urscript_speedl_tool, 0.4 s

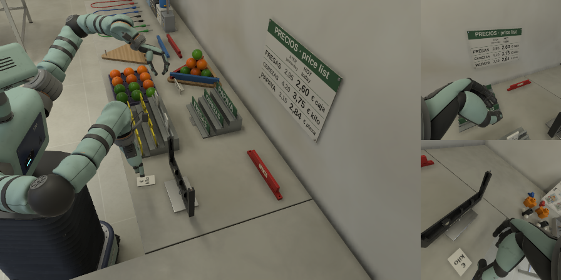R -192 767 656, 3 92 39, 33 36 -87, 34, tips 13 8 93, 13 71 93, 5 37 62. L -158 622 983, 23 77 -60, -93 0 -36, 16, tips 13 -25 104, 18 -54 105, 3 -54 105. Base. Camera 922, 3 70 71, 100 -5 0

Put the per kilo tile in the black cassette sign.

speedl(in_tool([0.022, -0.053, 0.136, -0.61, -0.24, 0.20]), a=5) # right
rq_move(149) # right
set_thumb([0.000, 0.000, 0.000]) # right
set_index([0.000, 0.000, 0.000]) # right
set_middle([0.000, 0.000, 0.000]) # right
speedl(in_tool([-0.001, 0.000, 0.000, 0.00, 0.00, 0.00]), a=5) # left
rq_move(203) # left
set_thumb([0.000, 0.000, 0.000]) # left
set_index([0.000, 0.000, 0.000]) # left
set_middle([0.000, 0.000, 0.000]) # left
set_base([0.000, 0.000, 0.000])
